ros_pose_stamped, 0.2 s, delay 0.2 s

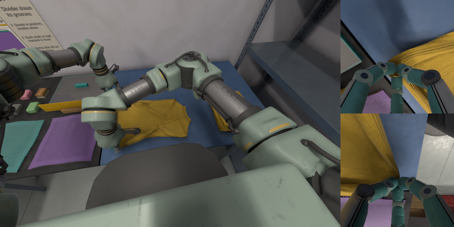R 323 170 61, 1 19 -98, -85 52 9, 1, tips 0 -7 148, 6 6 149, -7 6 148. L 613 187 60, 0 0 -100, -4 -100 0, 2, tips 0 7 147, 9 -5 148, -9 -6 146. Base. Head -12 54. Camera 98 -13 551, 57 -12 -82, -20 -98 0
right_pose: {position: {x: 0.3231, y: 0.1703, z: 0.0608}, orientation: {x: -0.483, y: 0.870, z: 0.083, w: 0.051}}
right_gripper: {position: 0.0007}
right_thumb: {thumb_x: 0.0000, thumb_y: -0.0072, thumb_z: 0.1482}
right_index: {index_x: 0.0063, index_y: 0.0056, index_z: 0.1490}
right_middle: {middle_x: -0.0074, middle_y: 0.0058, middle_z: 0.1481}
left_pose: {position: {x: 0.6126, y: 0.1874, z: 0.0595}, orientation: {x: -1.000, y: 0.021, z: 0.002, w: 0.002}}
left_gripper: {position: 0.0020}
left_thumb: {thumb_x: 0.0000, thumb_y: 0.0069, thumb_z: 0.1470}
left_index: {index_x: 0.0085, index_y: -0.0050, index_z: 0.1477}
left_middle: {middle_x: -0.0086, middle_y: -0.0057, middle_z: 0.1464}
base: {forward: 0.0000, left: 0.0000, turn_left: 0.000}
head: {pan: -0.202, tilt: 0.950}

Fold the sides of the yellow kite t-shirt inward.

right_pose: {position: {x: 0.3204, y: 0.1736, z: 0.0421}, orientation: {x: -0.481, y: 0.869, z: 0.099, w: 0.062}}
right_gripper: {position: 0.0420}
right_thumb: {thumb_x: 0.0000, thumb_y: 0.0235, thumb_z: 0.1273}
right_index: {index_x: -0.0285, index_y: -0.0168, index_z: 0.1154}
right_middle: {middle_x: 0.0259, middle_y: -0.0156, middle_z: 0.1165}
left_pose: {position: {x: 0.6167, y: 0.1923, z: 0.0419}, orientation: {x: -1.000, y: 0.021, z: 0.000, w: 0.003}}
left_gripper: {position: 0.0345}
left_thumb: {thumb_x: 0.0000, thumb_y: -0.0195, thumb_z: 0.1283}
left_index: {index_x: -0.0254, index_y: 0.0142, index_z: 0.1180}
left_middle: {middle_x: 0.0228, middle_y: 0.0133, middle_z: 0.1188}
head: {pan: -0.204, tilt: 0.950}
